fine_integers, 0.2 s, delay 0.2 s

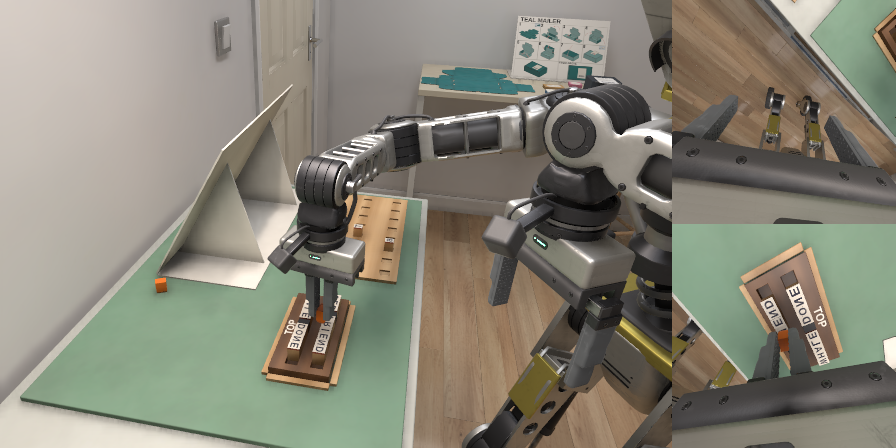R 516 -133 87, -1 0 -100, 74 -67 -1, 13. L 381 135 237, 0 0 -100, 0 -100 0, 110. Base. Camera 703 431 570, -30 -82 -49, -95 32 3
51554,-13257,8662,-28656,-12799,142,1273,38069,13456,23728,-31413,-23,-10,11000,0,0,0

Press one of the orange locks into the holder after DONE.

56300,-10329,7696,-27158,-15802,39,0,38079,13482,23728,-31421,-22,-3,11000,-7,3,-1
